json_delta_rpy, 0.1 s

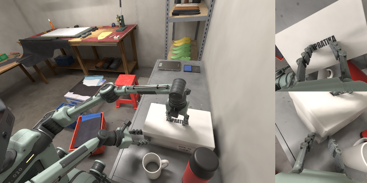R 541 313 57, 55 53 -64, 70 -72 0, 45. L 693 398 138, 6 20 -98, 98 -22 1, 60. Camera 679 2 665, -30 70 -65, 95 30 -12

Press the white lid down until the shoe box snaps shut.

{"right": {"position": {"x": -2.8, "y": -1.5, "z": 3.0}, "grip": 0.61}, "left": {"position": {"x": -0.7, "y": -0.6, "z": 10.0}, "grip": 0.64}}
